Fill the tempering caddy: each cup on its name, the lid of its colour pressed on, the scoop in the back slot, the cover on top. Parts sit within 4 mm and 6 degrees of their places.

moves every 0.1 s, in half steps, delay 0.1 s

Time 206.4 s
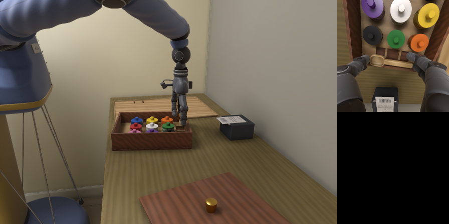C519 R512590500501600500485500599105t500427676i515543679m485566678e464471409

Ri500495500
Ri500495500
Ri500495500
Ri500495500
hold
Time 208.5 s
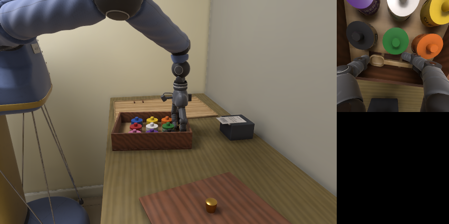C519 R512605501500600500485500599099t500427676i515531678m485566678e467478411

R496496500i500502501
hold
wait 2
Rt500497500i500499500m500505500
Rm500507499
Rm500507499
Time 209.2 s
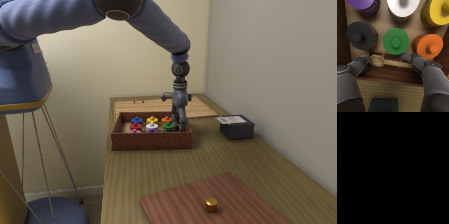C519 R512604501500600500485500599101t500426676i515532678m485568678e467478411

Rt500497500i500500499
Ri500500499m500502500
Rt500498500i500501500
Ri500500501m500500501
Rt500499501
Rm500500501
Rt500498500m500501500
Rt500497499m500502500
Rt500496499
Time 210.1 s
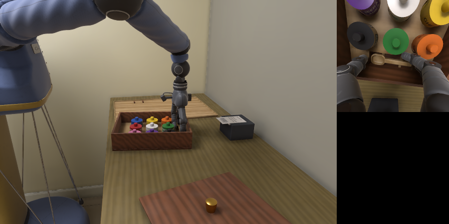C519 R512604501500600500485500599109t500421677i515531678m485574678e467478411

R498494500m500502500
R498484500m500502500
R498470502
R498454504e494478498
R498446502t500500501m500501501e492474495
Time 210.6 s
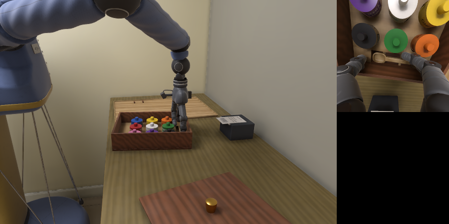C519 R512600501500600500485500599114t500418676i515532678m485577678e466477410

R498454502e494480498
R498470502t500499500m500501500
R498484502t500498500
hold
Rt500498500
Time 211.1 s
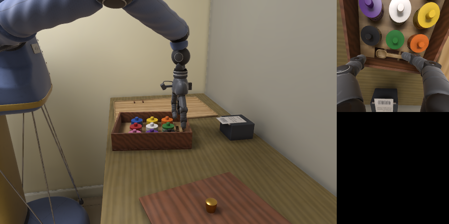C519 R512592501500600500485500599116t500416676i515532678m485578678e464471410

hold
R498494500t500514500i500501499m500496500
R498480500t500523500i500501500m500488500
R498466494t500521500i500501500m500488500
R503458462500498500500t500515500m500488500
R507460426500494500500t500511500m500488500
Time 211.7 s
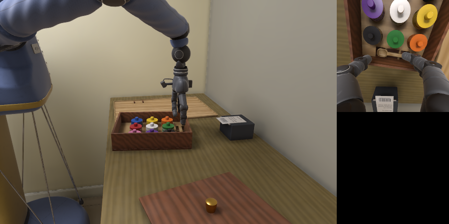C519 R512588500501600500485500599093t500435677i515532678m485569678e463470409

R508472402500492500500t500510500m500488500e456498433
R509488394500492500500t500509500m500488500e456504437
R513496395498490500500t500511500m500488500e456514437
R513502395498490500500t500512500m500488500e458520441
R511502394498490500500t500512500m500488500e458520443
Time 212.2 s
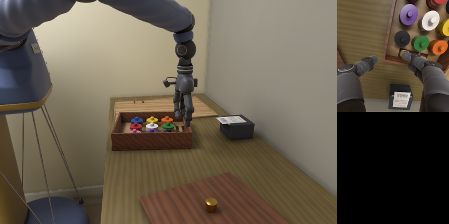C519 R515583474500600500477500597069t500450677i515533678m485551678e451470391

R509502394498490500500t500512500m500488500e457520447
R511502394498490500500t500505500m500488500e457522449
R511502394498490500500t500504500m500495500e461522455
R511504394498492500500m500495500e461522457
R511504394498492500500t500504499i500498500m500499500e462520461
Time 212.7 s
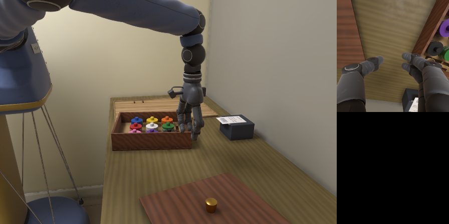C519 R519584444500600500468500595047t500464677i515533678m485535678e438475376

R511502394498490500500t500501500i500500499m500498500e464518466
R511500396498490500500i500501500e468520470
R511502394498490500500i500501500e472520474
R513502395498490498500e475516478
R511504396498490498500e477514480
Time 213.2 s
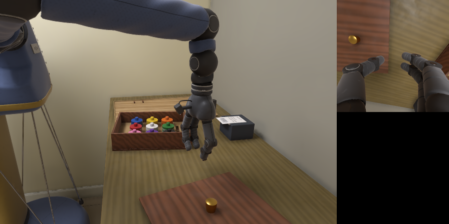C519 R523586414500600501459499591044t500466677i515533678m485533678e428481366

R509506398498490500500e481512485
R510510406498492500500
R510514416498494500500
R506520440498494498500
R503522462
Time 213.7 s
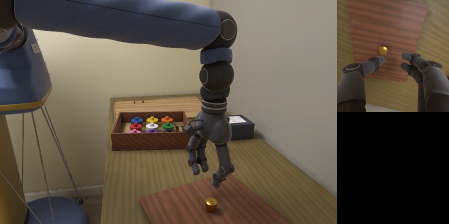C519 R526590387499600501451499587044t500466677i515533678m485533678e422484361

R501516482
R498506498
R498500502
hold
hold
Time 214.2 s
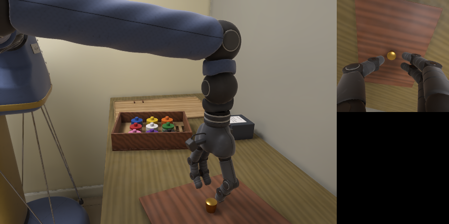C519 R527594381500600500450500587044t500466677i515533678m485533678e422486361

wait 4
R496494504
hold
hold
R498496502
hold
R498498502t500505500i500496500m500496500
R500510498t500513500i500488500m500488500
R502524494t500513500m500488500
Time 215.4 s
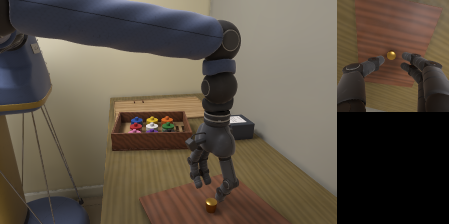C519 R527594381500600500450500587043t500467677i515532678m485532678e422486361

R500540496t500512500i500488500m500488500
R498548498t500504498i500497499m500497499
R498540500t500513495i500490497m500491497
R494532502t500509497i500493498m500494498
R494520502t500512497i500493498m500495499
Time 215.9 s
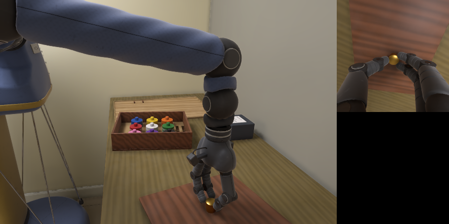C519 R528604380500600500450500587019t500478676i515521678m485519677e424489362

Rt500512496i500493498m500495499
Rt500513496i500492498
Rt500514495m500493498
Ri500491497
Rt500515495i500490497m500492498
hold
R496500502t500516494i500489496m500491497
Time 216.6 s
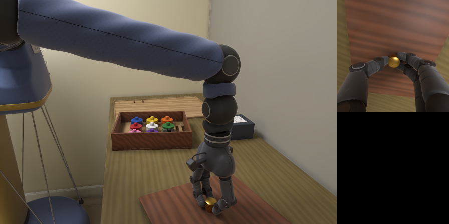C519 R528606380501600500450500587018t500479676i515520678m485519678e424489362

hold
Rt500517493i500487496m500489496
hold
R496500502t500518493i500486496m500488496
Rt500519492i500485495
hold
R496492502t500520491i500484494m500486495
R496482502
R496464502t500522491i500483494m500485495
R496444504
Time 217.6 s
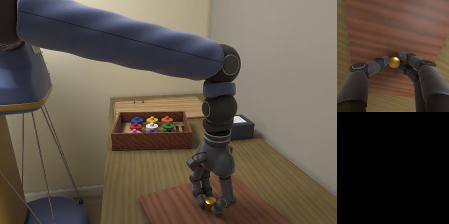C519 R528605380500600500450500587017t500480676i515520678m485519678e424489361

R495424512500502500500t500523490i500482493m500484494
R490414523500504500500
R481418547500506500500t500524489i500480492m500482493
R473436568500508502500
R467458582500508502500t500525488i500479491m500481492e506478506
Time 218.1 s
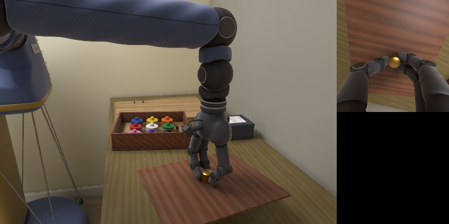C519 R525586387501600500453500588017t500481676i515521678m485520678e420487359

R464474588500508502500e507476509
R464482592500508500500t500526488i500477491m500480492e509486509
R462488592502508500500t500527487m500479492e509488509
R462490592502508500500e515484513
R462490592502506502500e519484515
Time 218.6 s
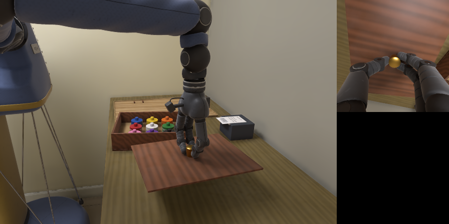C519 R516582411501600499460501592016t500481676i515521678m485519678e420482360

R464490592502506502500e521484517
R462492592502508500500e521488517
R462490592502508500500e523486520
R464490592502508500500
R464492592502508502500
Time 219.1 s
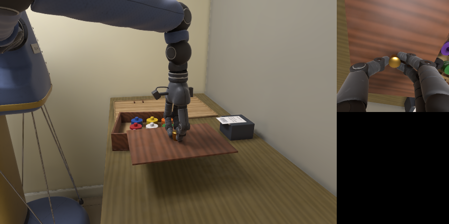C519 R506581436501600499467501594016t500481676i515521678m485519678e426477365

R462492590502506502500
R464490590502506500500e532484530
R462492590502508500500e534478534
R462490592502508500500e537480541
R464490592502508500500e539480545
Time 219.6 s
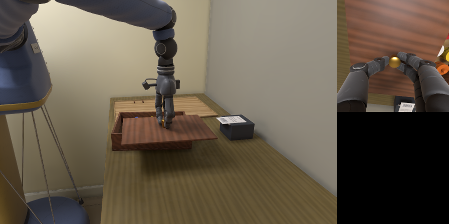C519 R497580459500600499473501596016t500481676i515521678m485519678e435472374

R464492590502508500500
R464492590502506500500
R464496588502506502500e541486551
R464498584502508502500e540484555
R467504576502508500500e535492546
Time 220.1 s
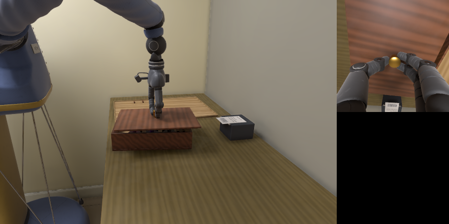C519 R487580486500600499481501598016t500481676i515521678m485519678e447465388

R474508564e531500542
R481512543502502500500e522506530
R488514525
R493510512
R496502504
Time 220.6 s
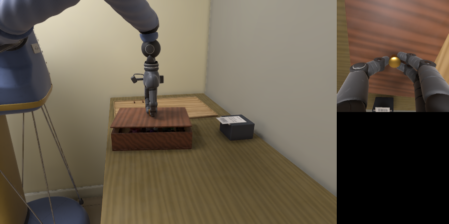C519 R482585499500600500484500599016t500481676i515521678m485520678e456464400

R496498502500502500500
hold
R498494502500500500500
hold
hold
hold
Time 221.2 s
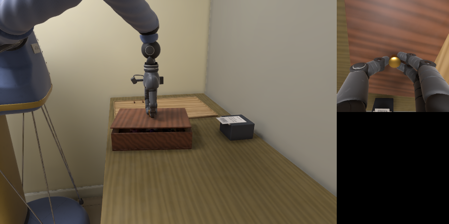C519 R482585499500600500485500599016t500481676i515521678m485519678e456465400

hold
hold
R496494500
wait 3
R500500500500498500500
R500506496500496500500
R498508496
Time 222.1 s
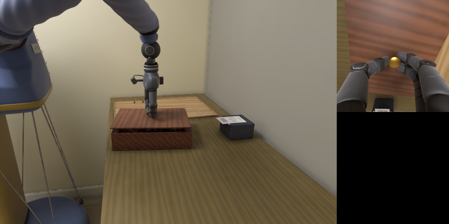C519 R482586498500600500484500599016t500481676i515521678m485519678e456465400

R498506500
R498506502
R498504502
R498500502
hold
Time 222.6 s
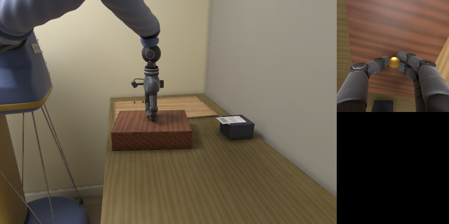C519 R482589498500600500483500599016t500481676i515520678m485519678e457467399

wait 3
R498500502t500514495i500488496m500490497
Rt500499500i500499500m500499500
Rt500499500i500501500m500501500
R496498502t500498500i500503500m500503500
R496484500t500497500i500504500m500504500
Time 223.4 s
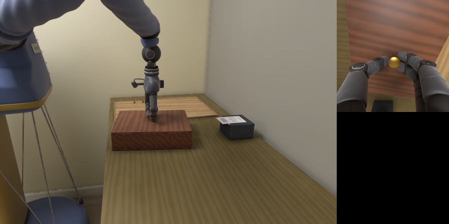C519 R482589498500600500483500599020t500478677i515522678m485521678e457467399

R496462502t500492500i500508500m500508500
R496434502t500483499i500517499m500517499e484468493
R492412499t500483500m500517500e477458490
R472404498i500511500m500512500e471460482
R448412495i500504500m500505500e468468474
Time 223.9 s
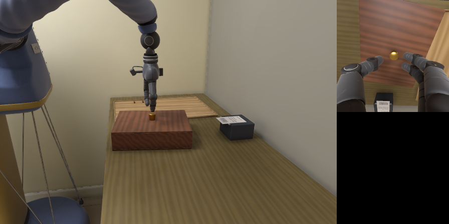C519 R481574498500600500483500599054t500461676i515538678m485538678e453460398

R430430491e468476472
R423448489e468482472
R436464492e471474482
R456478495e476468492
R478488501e486480497
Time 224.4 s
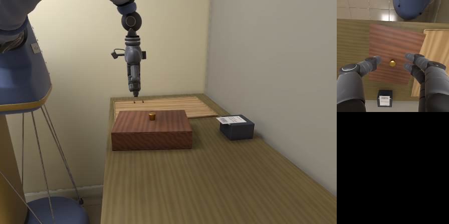C519 R465559495501600500483500599059t500458677i515540678m485541678e444452391

hold
hold
hold
hold
hold
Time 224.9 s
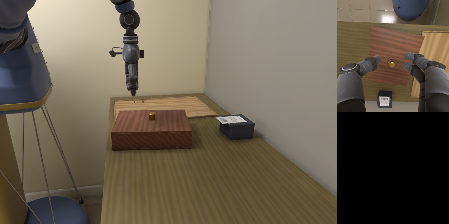C519 R462558495500600500483500599059t500458677i515540678m485541678e443448392

hold
hold
hold
hold
hold
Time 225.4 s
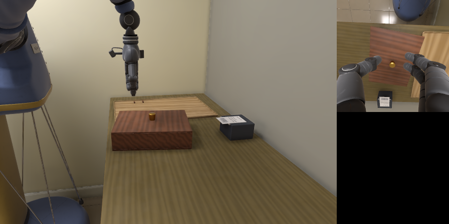C519 R462558495500600500483500599059t500458677i515540678m485541678e443448392

hold
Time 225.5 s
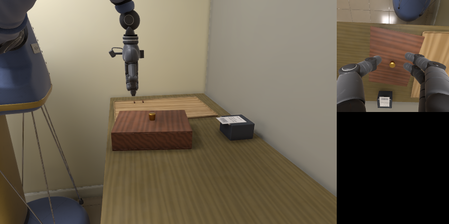C519 R462558495500600500483500599059t500458677i515540678m485541678e443448392

hold
hold
hold
hold
hold
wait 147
done
